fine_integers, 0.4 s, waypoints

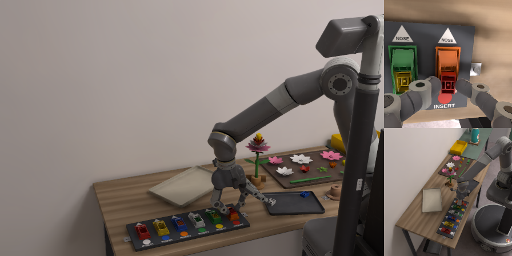R 311 359 50, 8 -15 -99, 15 -98 16, 19, tips 0 -21 175, 30 114 165, 0 20 178, -30 118 163. Camera -927 744 845, 91 -18 -36, -20 -98 0
31131,35864,4996,29771,2301,1091,1863,0,-2148,17543,3034,11371,16545,0,2045,17809,-3034,11825,16272

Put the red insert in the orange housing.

31266,35292,5960,29685,2314,934,4049,0,-3335,17550,3034,12139,15984,0,3100,17810,-3034,12280,15917
